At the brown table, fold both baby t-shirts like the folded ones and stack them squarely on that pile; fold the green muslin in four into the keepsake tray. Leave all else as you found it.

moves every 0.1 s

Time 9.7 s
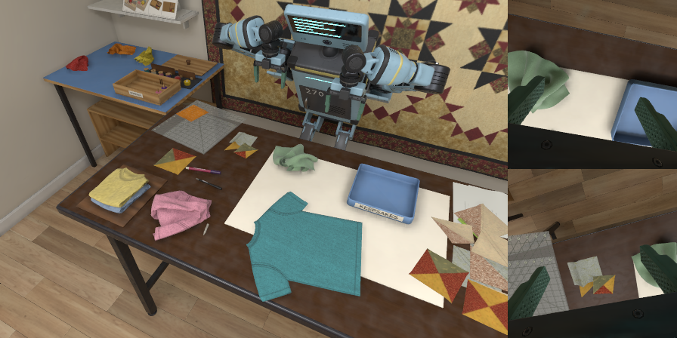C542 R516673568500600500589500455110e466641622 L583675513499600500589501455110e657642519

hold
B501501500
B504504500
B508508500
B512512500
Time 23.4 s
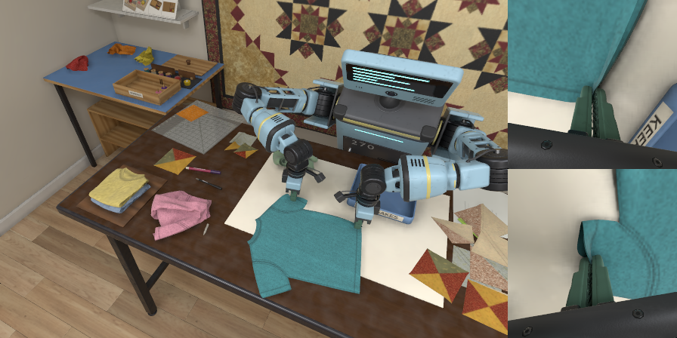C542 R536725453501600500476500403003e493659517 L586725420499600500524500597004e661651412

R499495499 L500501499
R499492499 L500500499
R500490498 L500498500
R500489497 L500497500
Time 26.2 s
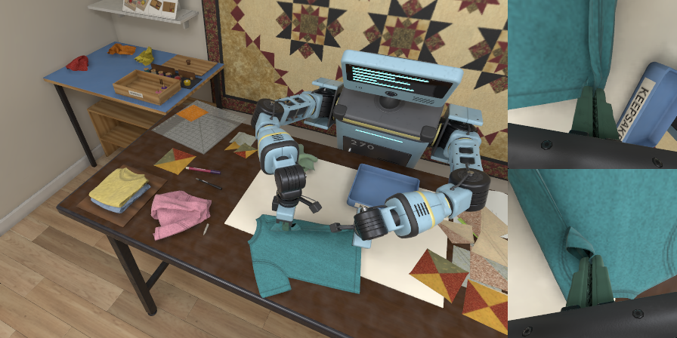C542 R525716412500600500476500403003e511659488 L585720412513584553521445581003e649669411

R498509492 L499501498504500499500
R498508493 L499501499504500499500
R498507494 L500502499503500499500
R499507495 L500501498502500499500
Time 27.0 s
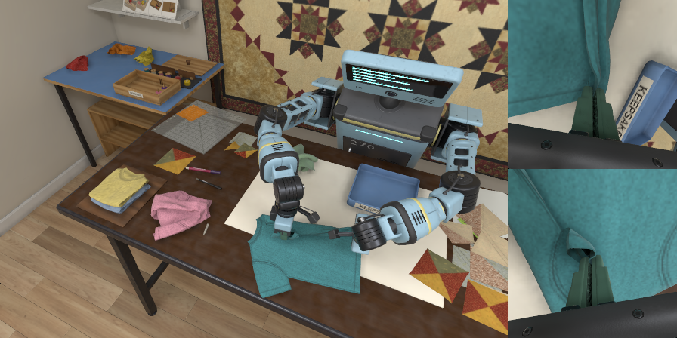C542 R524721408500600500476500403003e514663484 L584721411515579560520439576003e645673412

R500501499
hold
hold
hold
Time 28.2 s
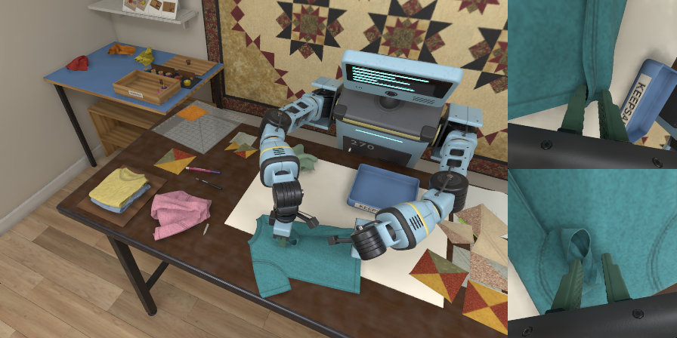C542 R523722403500600500476500403024e518665481 L583720408515576563519435573017e639676415

R496499484 L496498487493500502500
R496498483 L496498485490500503500
R496496483 L496497485487500504500
R496493485500501500500 L496494486486499504503
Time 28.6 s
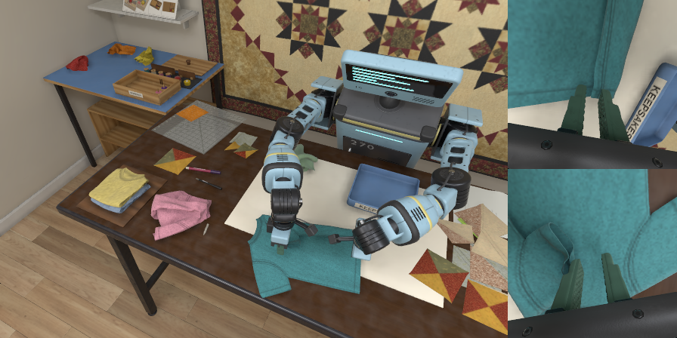C542 R521720396501600500475500403024e527668474 L582719401512586550521449583018e640672415

R498492491498503501500 L497493489488498502500
R499492495496505501503 L498493492491496500503
R497491497495507501500 L497493494492495500500e504486500
R498491496495508501500 L497492493492494500500
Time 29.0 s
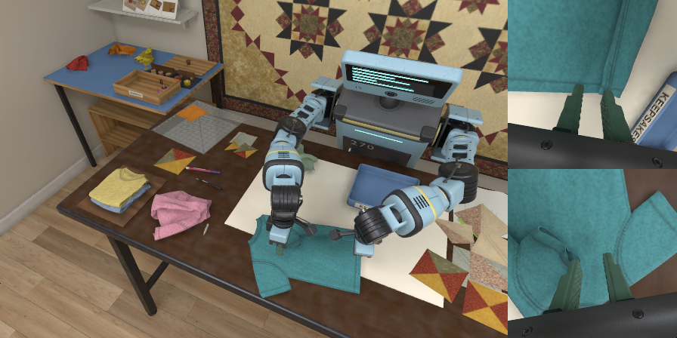C542 R521717393499600494467494406027e529666473 L581716398509592538516461591023e642666415

R499489496494509501500 L498491492491493500500
R499488495493509501500 L499490492490492500505
R498488496493510501500 L498490492489491500500
R499488495493511500503 L497490491489490500500
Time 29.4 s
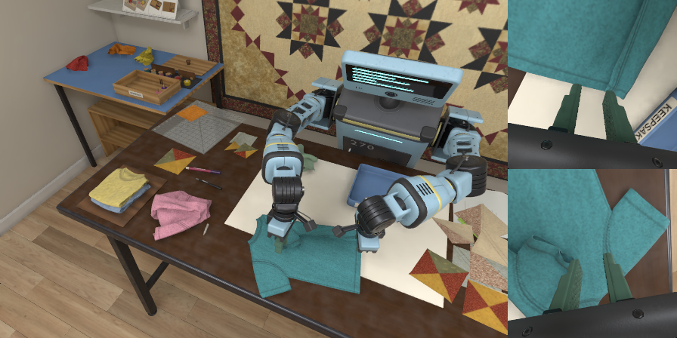C542 R520712391496599484454485413027e525663476 L580711394505597524504476597028e645659415

R499490495493511500500e493489509 L497491491490490500500
R499490495492511500500 L498491491490489501503
R498490495492512499500 L498491491490489501500
R498491495493512499500 L497491491490489501500
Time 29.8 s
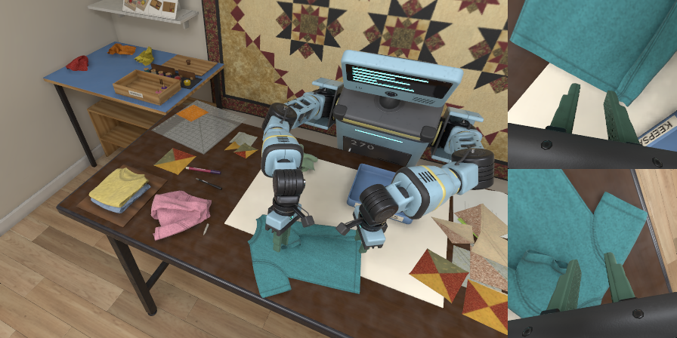C542 R520707389494596474439476425030e521658480 L579707390502600510487491599031e648654416

R498492495493511498500 L497492492491488502500
R498493495492511498500 L498493492492487502500
R499493495492512498500 L498493492492488502500
R499493495493511498503 L498493493492488502500
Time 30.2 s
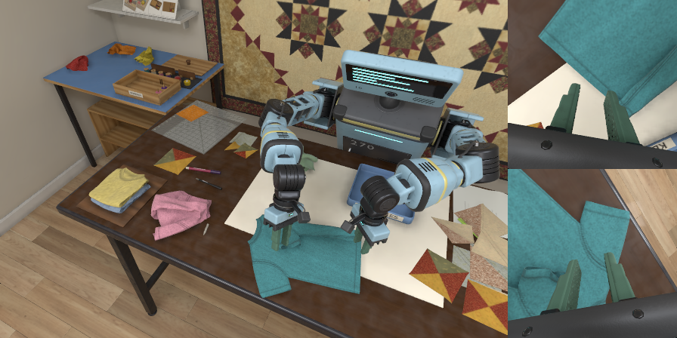C542 R519704387492593464426470440030e518656483 L578704386498600497469503595031e650649417

R499494495494510498500 L498494493493488503500
R499495496494510497500 L498495493494489503500
R499496497494509497500 L498496494495489502500
R498497497494508498500 L499496496496490502500
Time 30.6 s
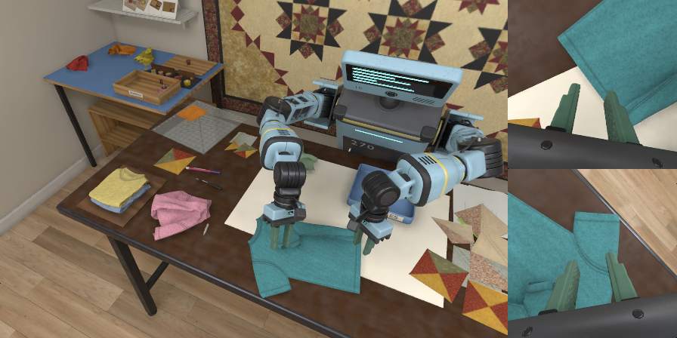C542 R519702385490590458417469454033e517655485 L577702384496599488453509588031e651646418

R498498497495507498500 L499497496496492502500
R500498498497505498500 L499497496497493502500
R500499499498503499500 L499499498498496501500
hold
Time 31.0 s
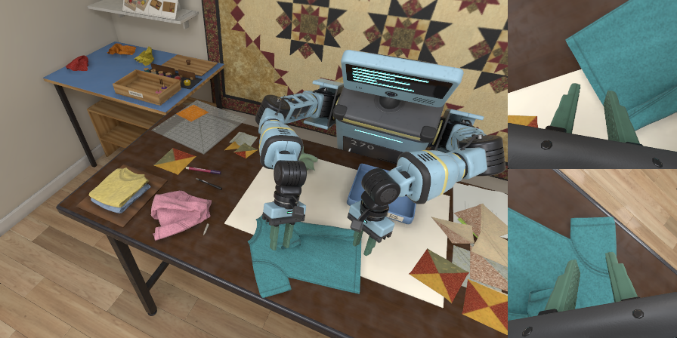C542 R518701384489588454413469461033e516654486 L577701382495598483445512583031e651644418

hold
hold
R498502496499502498500 L499501497502505502500
R496503492497505496500 L497503493503510503500
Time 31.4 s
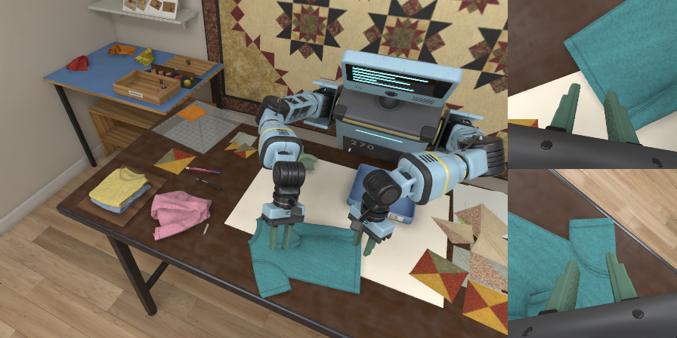C542 R518702383490588453412470464033e516655486 L577701381493599485450509586031e652645418

R495505489496506495500 L497505491503513503500
R494505489495506494500 L496505491503514504500e502508495
R493506489495506493500 L496505490503515505500
R493505488494507493500 L496506490503516505500
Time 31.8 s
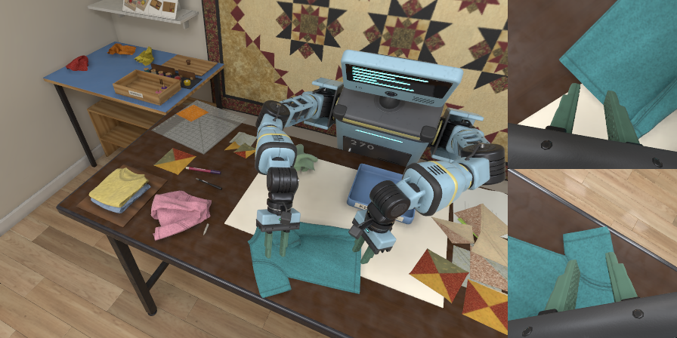C542 R515704378493585448406477474033e516659484 L575703377484598492470503595031e653649415

R494507487495507493500 L496508489503517506500
R494507487495507493500 L496507489502517506500
R494508487495507493500 L496507489502516506500
R493508488495506493500 L495508490501515506500
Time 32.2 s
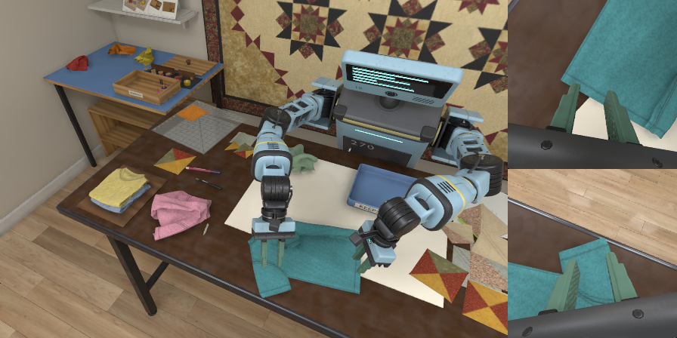C542 R512707373497582443402486486033e517663482 L574707372475597500495499600031e653656412

R494509489495506493500 L496509491501514506500
R495508490496506493500 L497508491501513506500
R496508490496505494500 L497508492500512506500
R496509491496504495500 L497509493500511505500
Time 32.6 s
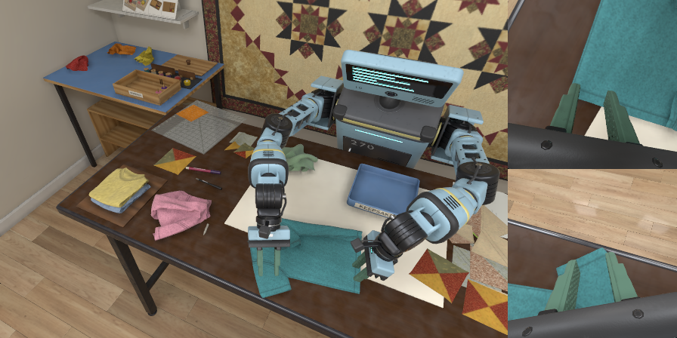C542 R510711368500578438400496495033e519668479 L572711368467594506515499599031e652663411

R496510493497503496500 L497509494500509505500
R496509495498503497500 L497509496500506504500
R498509497499502498500 L499509497500504502500
R499508498499501499500 L499509498500503501500
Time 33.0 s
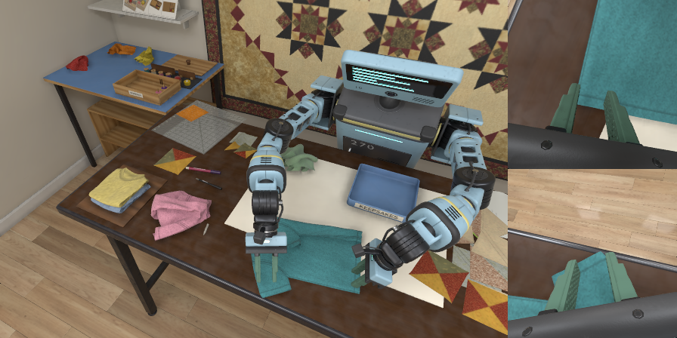C542 R509715366501577436400500498033e520672478 L572715367464593509524500597031e651667410

R499508499 L499509499
R499509499 L500508500
R500508500 L500507500
R501507500 L500508500
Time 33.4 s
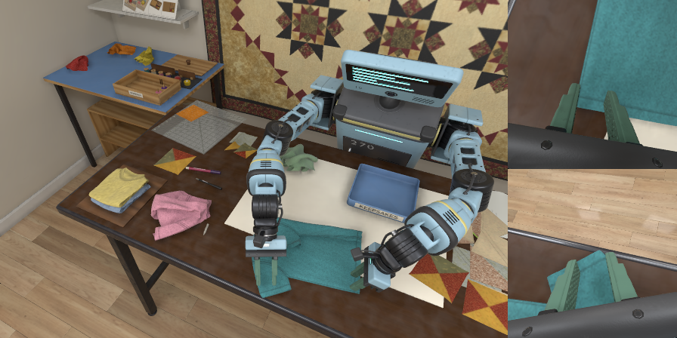C542 R509719366501576436400500499033e520674478 L571718366463593509524500597031e651669410

R500507500 L500508500
R500507500 L500507500
R500506500 L500506500
R499505500 L500505500
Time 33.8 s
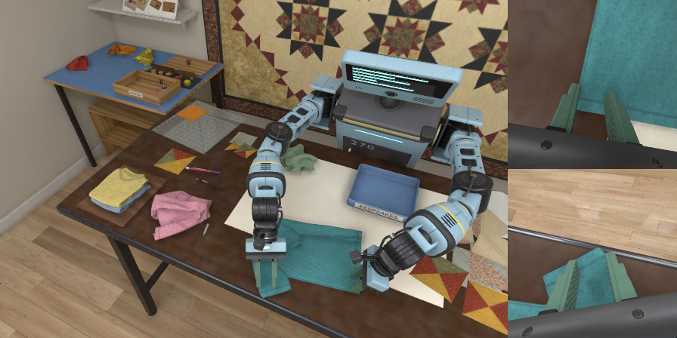C542 R509722366501577436400500499033e520676478 L571721366463593509524500597031e651671410

hold
hold
R501500500
hold
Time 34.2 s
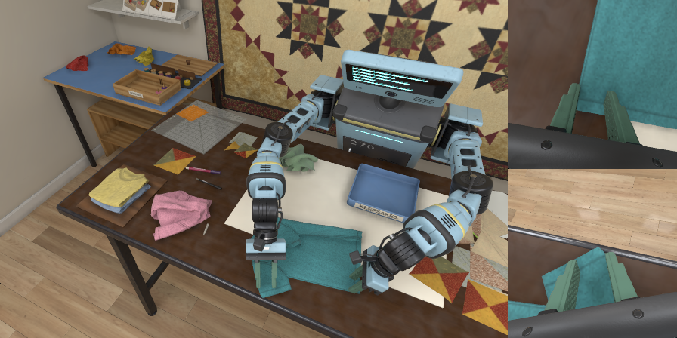C542 R509722366501576436400500499033e520676477 L571722366463593509524500597031e651671410

hold
R499501500 L500501499
R499503500 L500503499
R499505500 L499505499
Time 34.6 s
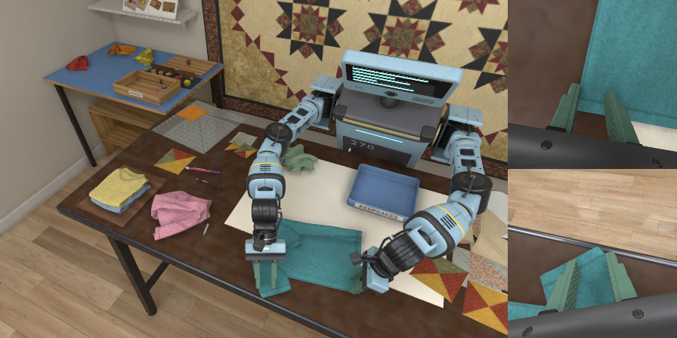C542 R509723366501576436400500499033e520676477 L571722366463593509524500597031e651671410

R498505501 L499505499
R498504501 L499505499
R499504501 L500504499
L500502499
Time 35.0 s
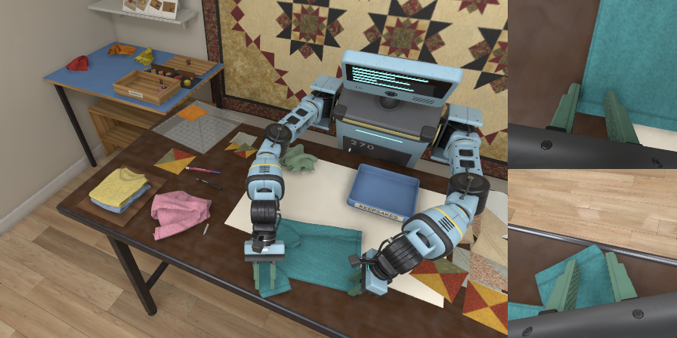C542 R508725366501576436400500499033e519677478 L571724366463593509524500597031e650673410

R500501500500500500497
L500501500
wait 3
R500501500
R500502500500500500503 L500502500
R500503500 L500503500
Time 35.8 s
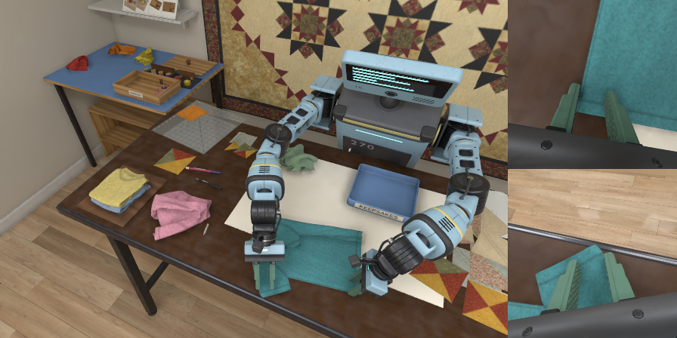C542 R508725366501576435400500499030e519678478 L571724366463593509524500597031e650673410

R500503500
R500504499500500500497
hold
R500503500501500500500
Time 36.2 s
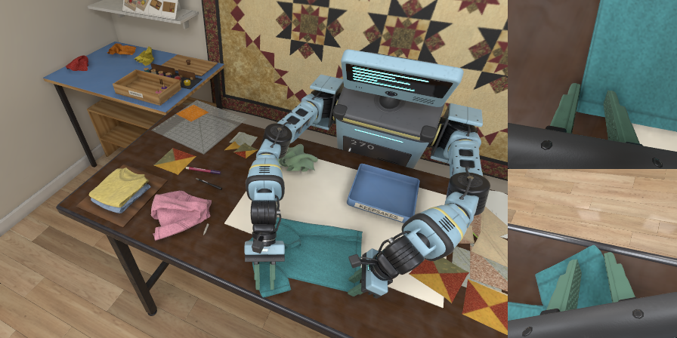C542 R508725366501576435400500499030e519678478 L571724366463593509524500597031e650673410

hold
hold
hold
R500503500501500500497 L500503500500500500497
R501503500501500500492 L500503501500500500491
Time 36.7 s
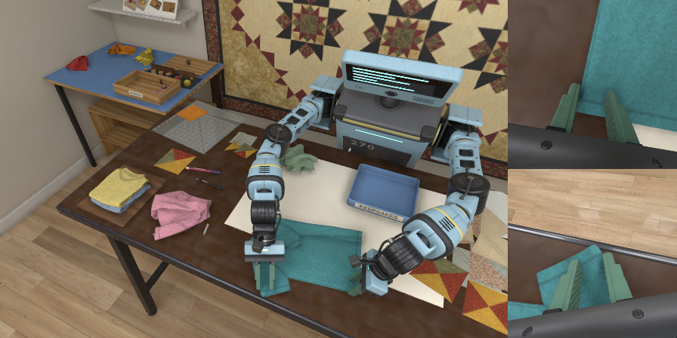C542 R508725366501576435400500499027e519678478 L571724366463592509524500597031e650673410

hold
R501503499500500500496 L500503501500500500496
hold
R501503500501500500495 L500503501500501500495
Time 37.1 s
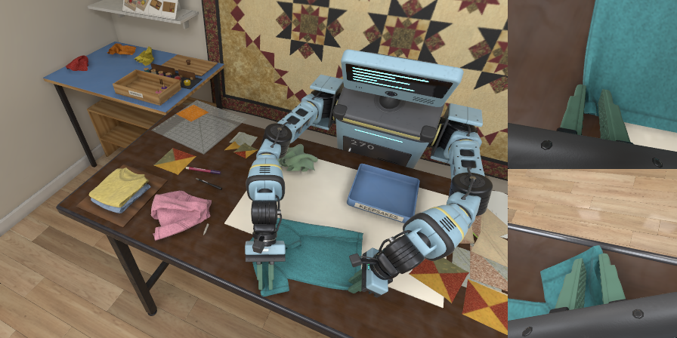C542 R509725366501576435400501499018e519678478 L571724366463592509524500597018e651673410

R502503500 L500503501
R502503500500500500494 L500503501500500500494
R503503500500500500494 L501503503500500500494
R502504500 L501503503
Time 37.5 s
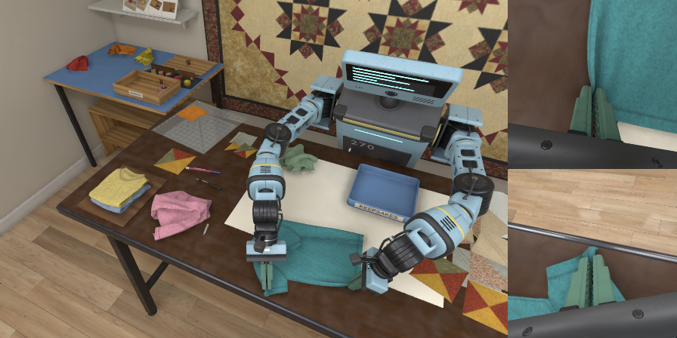C542 R510725366501576435400501499004e519677478 L572724367462592509525500597005e653672409

hold
L500503501500500499500
hold
hold
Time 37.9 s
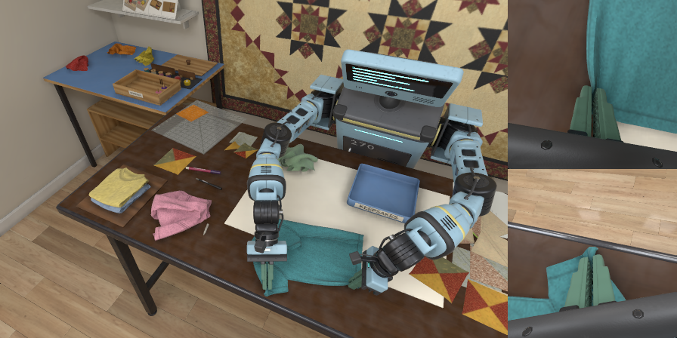C542 R510725366501576435400501499004e519677478 L572724368463592509524500597005e653672409

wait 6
R501500500501499501500 L500502500
R501497501501498502500 L500501500
R501493501501497502500 L500499500
R500490502501497503495 L500498501
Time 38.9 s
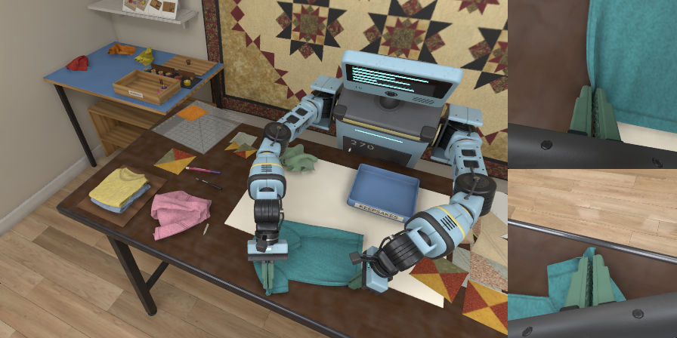C542 R510724367501577436400498496004e518676478 L572724368463592509524500597005e653672409

R501489503501497503500 L500497501
R501490504502496503500 L500496500
R500490505502495504500 L500495500
R501489505502495504500 L501495501
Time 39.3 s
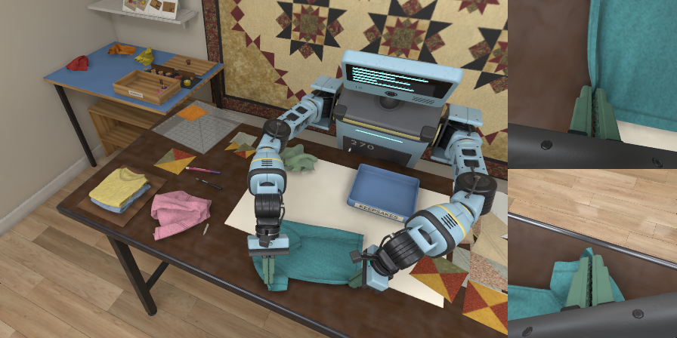C542 R511719368501578438401493490003e518673479 L572722368463592509524500597005e653671409

R502489506503494504500 L501495501
R503489506503493505500 L501496501
R502488507503492505500 L501496502
R502488509504491505500 L501495502499500500500
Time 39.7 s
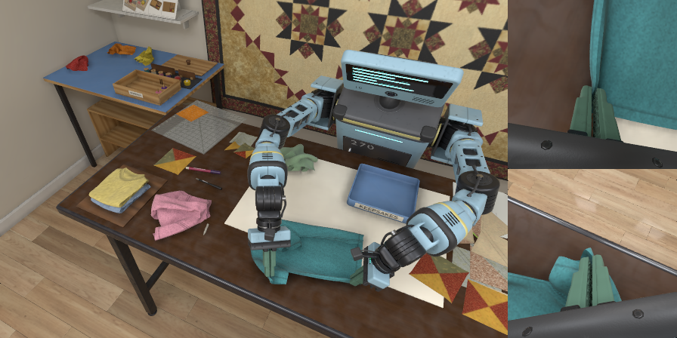C542 R511714371501581441403487479003e517670480 L572720369463592509524500597005e654670409

R503488510504490506500 L501495502497499501500
R503487511505488507500 L502495503496499501500
R503487513506486506500 L502494504494499501500
R504487515506485506500 L502494505493499502500e516486498
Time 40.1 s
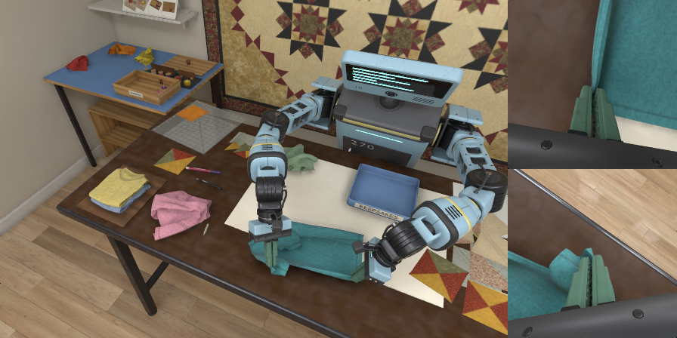C542 R513708376503585447410480461003e516666482 L573718370462592503523506597005e659666408

R504490516506485506500 L502495506493499503500e516486498
R505493516507484506500 L502496506493498502500
R505496516507484506500 L502498505493498501500
R505499517506484505500e497492504 L502498505494499501500
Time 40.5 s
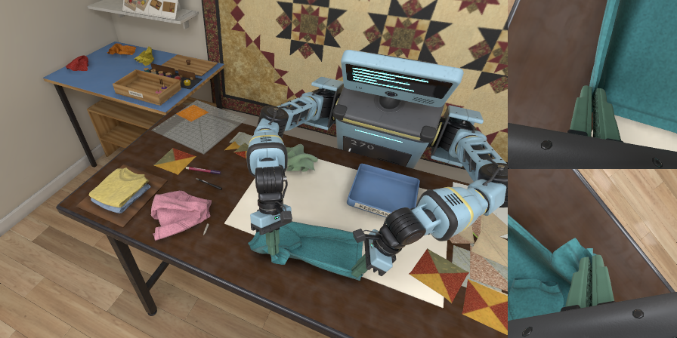C542 R515705383506590457424476439003e515663483 L573716372459591492521518596005e666661408

R504500519506484505500 L502499506494499501500
R504500519506483505500 L502498506494498501500
R505500519506483504500 L503500506494498500500
R505500519506483504500 L503499506493499500500
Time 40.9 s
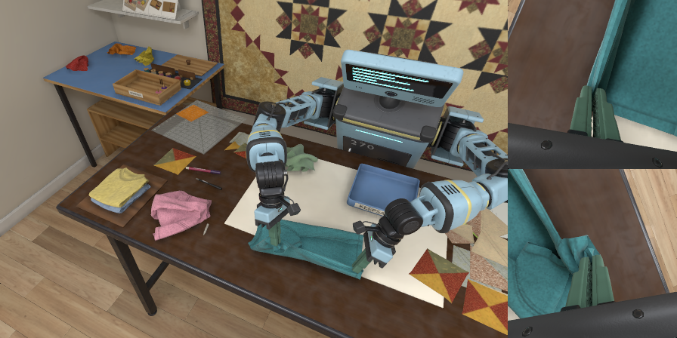C542 R517705391509594467444477420003e513660486 L574716375459589483518527595005e669657408

R505500519506483504500 L503500506493499500500
R505501518506483503500 L502500506494499501500
R505503517505483502500 L502501506494498501500
R504506517505483501500 L503501506494498500500
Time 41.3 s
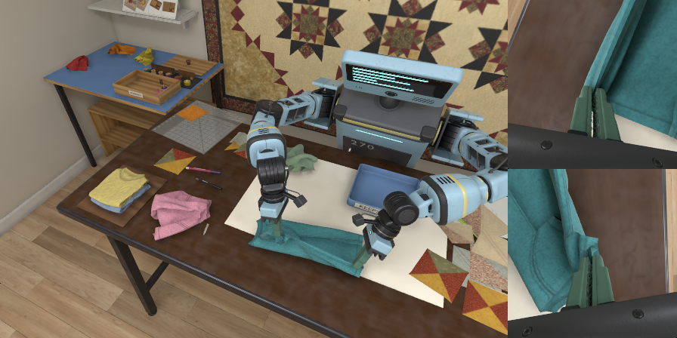C542 R519705399512597477468482407003e511660489 L575716378458587473516536592005e671652409

R504508517505484501500 L503502506494499500500
R504510516505484501500 L502502506494499501500
R503511514504485501500 L503503505494499500500
R503512513504486501500 L502503505494499500500
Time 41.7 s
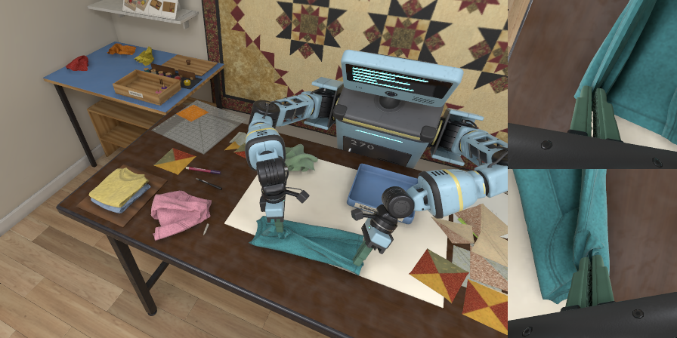C542 R521709406515598487492488401003e508662490 L576717381458584465514545588005e672649411

R502511511504487500500 L502503505494498500500e500500500
R502510510503488500500 L502502504495498500500e501502499
R501509508503490500500 L502502503496499500500e501502499
R501509507503491500500 L502502503495499500500e499498501
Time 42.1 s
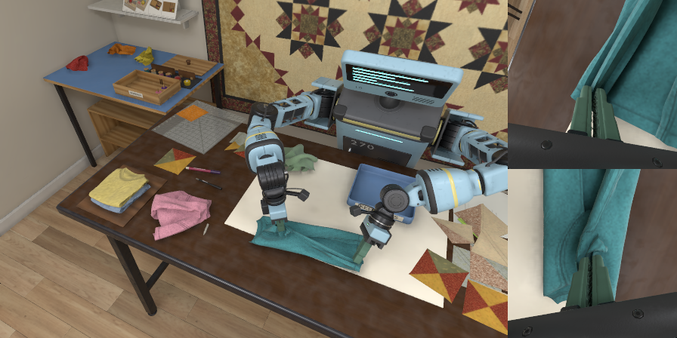C542 R522714411517598494510492401003e507664491 L576717383459581458513551585004e672649410

R501509507503491500500 L502503503495499500500
R501508506502492500500 L501502503496499500500
R500507505502494500500 L501503503497498499500
R500507504502494500500 L502503502497498499500
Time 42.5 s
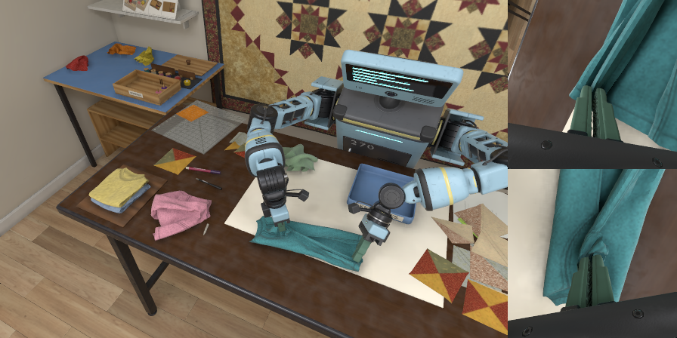C542 R522717413518598499522495402003e507666490 L577719384459578452511556582004e670649411

R500507504502494500500 L502502502497499499500
R500507503502495501500 L502502501497499499500
R500506502501497501500 L502502501497499499500
R499505502501497500500 L501502501497499499500
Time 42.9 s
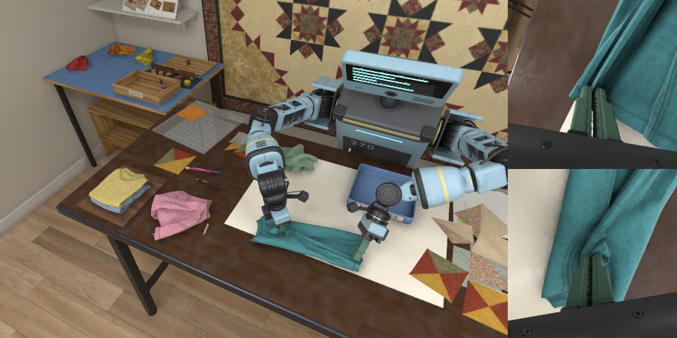C542 R523720415518598503529497404003e507667490 L577719385461576448511560579004e669648411

R499503501
L501501500
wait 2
R499501500
hold
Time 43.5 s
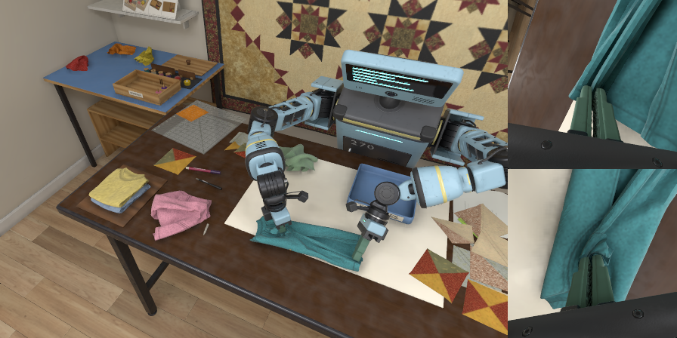C542 R523720415518598504531498405003e507668490 L577720386461575447511561578004e669648411

R499497499499503500500 L500499497501500500500
R498492497498505500500 L500498496502500500500
R498489495497507500500 L500497495503500500500
R498488494497508500500 L499497495503500500500
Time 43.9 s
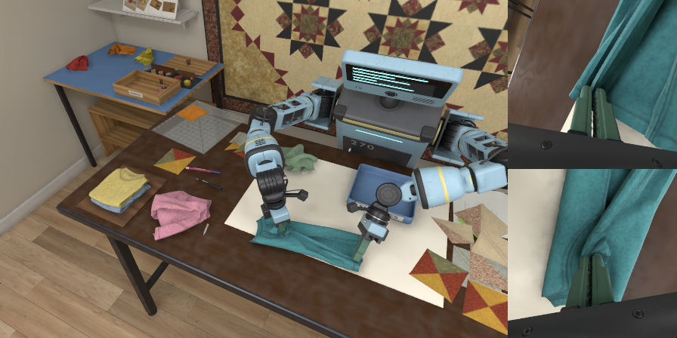C542 R522718414519598500525495403003e507666491 L577719385460576449511559580004e670648411

R497486493496509500500 L499497494503500500500
R496485491496510500500 L499496493504501499500
R496485490495512500500 L499496493505501499500
R497485489495513501500e501489502 L499497493505501500500
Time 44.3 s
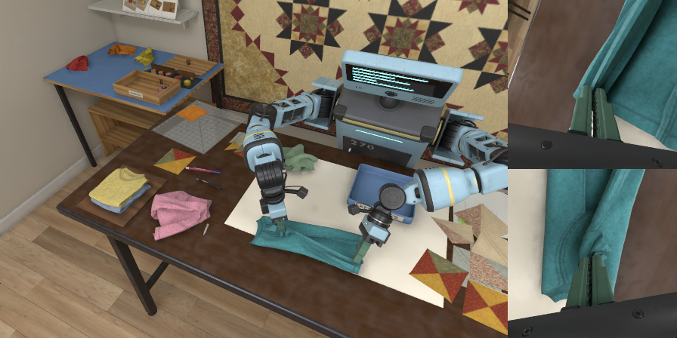C542 R521712410519598491510489401003e507664492 L576717382460579454512554583004e670649411

R496483487495514502500 L499497492505501499500
R496483485495515502500 L499496491506501498500
R494483483494516502500 L498496491506501498500
R493484482494517502500 L498497491506501499500
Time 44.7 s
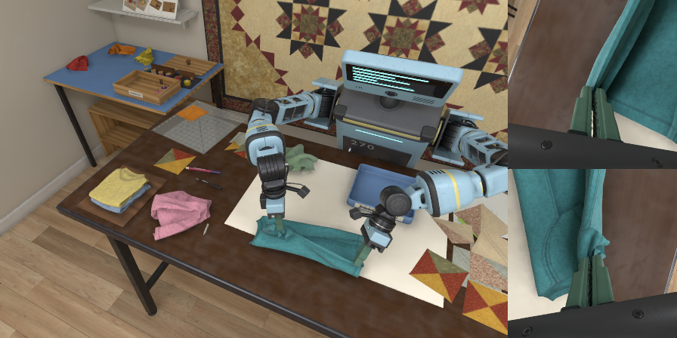C542 R520705404513597480490481402003e508660491 L575716379460583462514547587004e671650410

R494486481493517501500 L498498491506501499500
R495489481493517500500 L499498492506501499500
R494493482494516500500 L498499494505501499500
R494495483494515500500 L499500494504500499500
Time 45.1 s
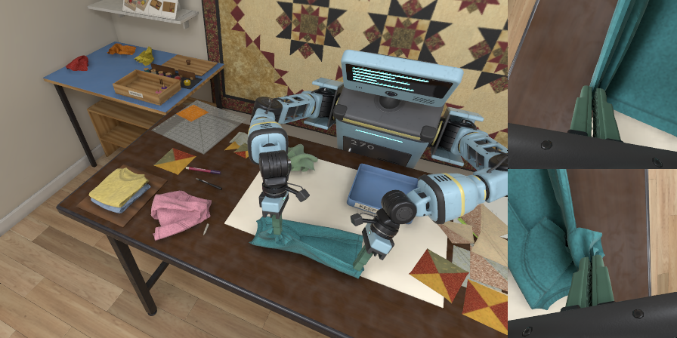C542 R518700396507595469466473410003e511658489 L575715375460587470516539591004e670654409

R495496484494514499500 L499500495503500499500
R496497485495513499500 L499500495502501499500
R496498486495511499500 L499500496502501499500
R496499487495510499500 L499500497502500499500
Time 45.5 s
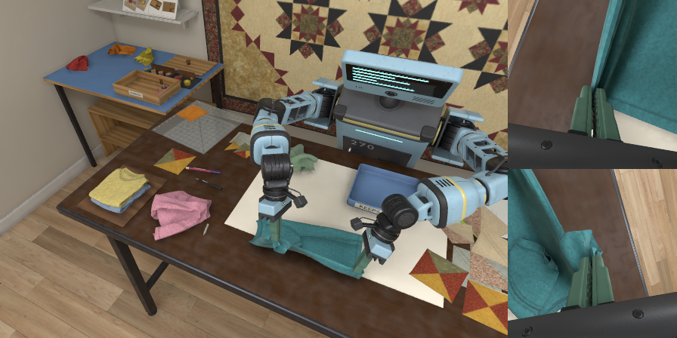C542 R516698389502592460449467421003e513658487 L574715373461588474517535592004e668655409

R496499489496509499500 L499500497
R497499490497508499500
R499500494498505499500 L500500499501500500500
hold
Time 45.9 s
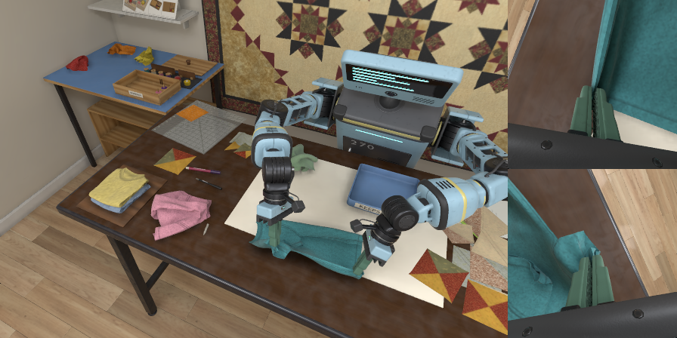C542 R515698385499590456440464429003e515658485 L574715372461589475517534593004e668656409

hold
hold
hold
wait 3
R499502500 L500501500499500500500
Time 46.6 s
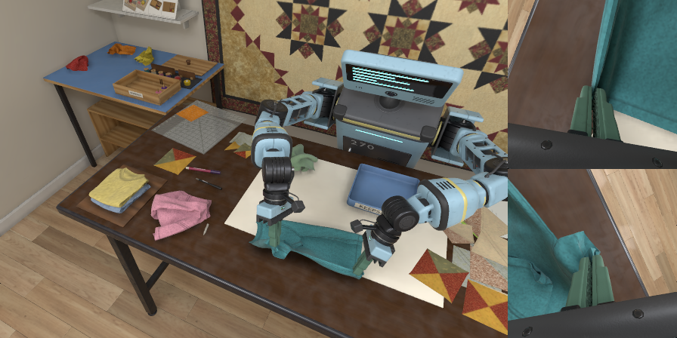C542 R515698385499590456440464429003e515658486 L574715372461589475517533593004e668656409

R499505500498500501500 L500502500
R500507500497500501500 L500503501499500500500e499497501
R500507500497500501500 L500503502498499500500e500495502
R499507500497500501500 L501502502498499501500e501496501
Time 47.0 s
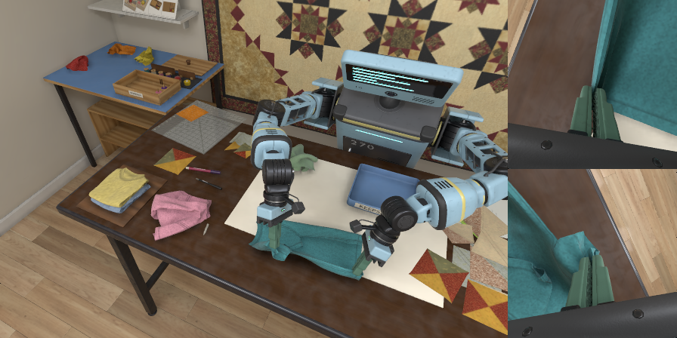C542 R515701385498588453440461430003e512659487 L574716373461588473517536592004e667655409

R500507500496501501500 L501502502498500501500
R499506500496501502500e494498507 L501502502497500501500
R499506500496500502500 L501502503497499500500
R500504502495500502500 L501501504496499501500
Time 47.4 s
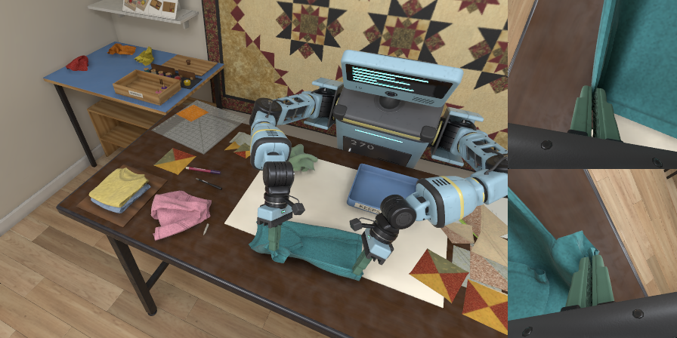C542 R515704385496585448441456433003e510659490 L574717374461587469516539591004e668654409

R501505505495501503500 L502501505495499501500
R502503508494501503500 L503501506494499501500
R503502511494501503500 L502501507493499501500
R503502513494501503500 L502500507493499501500
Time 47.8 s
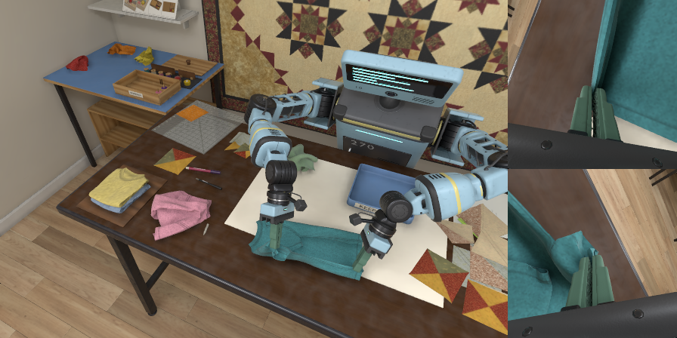C542 R516705388492580441442448438003e505658496 L575717376460583461514548587004e669650410

R503503513494500502500 L502501507494499501500
R503505512495500502500 L502501506495499501500
R503506512496501503500 L501501506496499500500e500500500
R503506512496501503500 L501502505496499500500e500505498
